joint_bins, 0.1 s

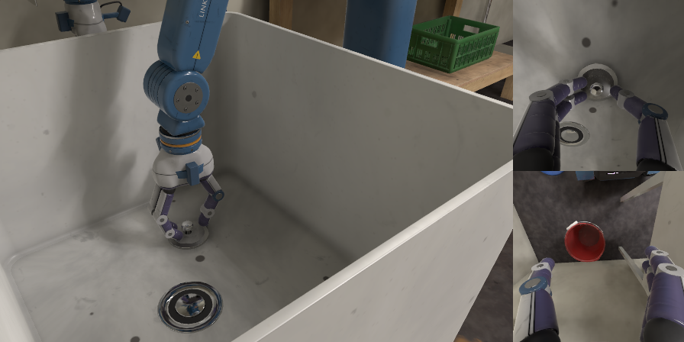R joints 126 -15 95 16 -30 -91, 550 -145 175, 0 -1 -100, 1 100 -1, 126, tips 0 -75 146, 12 74 147, -12 74 147. L joints 103 -7 82 5 -20 -4, 547 173 28, 0 0 -100, -99 13 0, 33, tips 0 25 145, 12 -24 146, -12 -24 146. Torso joints 602. Camera 818 691 502, -52 -66 -54, -79 62 1

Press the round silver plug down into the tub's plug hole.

128 128 128 128 128 128 255 128 128 128 128 128 128 128 128 128 128 128 128 128 128 128 51 128 128 128 128 128 128 128 128 128 128
